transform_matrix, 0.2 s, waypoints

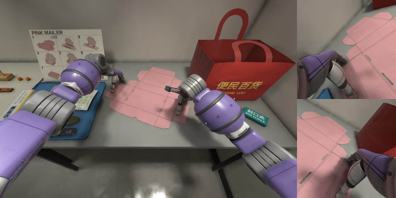R 553 -169 787, -10 5 -99, 91 -40 -11, 96, tips 15 -12 123, 21 106 124, 4 106 125, -13 107 122. L 707 184 786, -10 4 -99, -91 40 11, 96, tips 15 12 123, 21 -106 124, 4 -106 125, -12 -107 122. Base. Head 0 49. Camera 178 0 1264, 66 0 -75, 0 -100 0
right matrix: 0.399 0.912 -0.097 0.553 0.917 -0.396 0.046 -0.169 0.003 -0.107 -0.994 0.787; gripper: 0.096; thumb: 0.015 -0.012 0.123; index: 0.021 0.106 0.124; middle: 0.004 0.106 0.125; ring: -0.013 0.107 0.122
left matrix: -0.399 -0.912 -0.097 0.707 -0.917 0.397 0.041 0.184 0.001 0.105 -0.994 0.786; gripper: 0.096; thumb: 0.015 0.012 0.123; index: 0.021 -0.106 0.124; middle: 0.004 -0.106 0.125; ring: -0.012 -0.107 0.122
base: 0.000 0.000 0.000
head: -0.001 0.849

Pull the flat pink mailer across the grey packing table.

right matrix: 0.399 0.912 -0.096 0.553 0.917 -0.397 0.045 -0.169 0.003 -0.106 -0.994 0.787
left matrix: -0.399 -0.912 -0.096 0.707 -0.917 0.397 0.041 0.183 0.000 0.104 -0.995 0.786
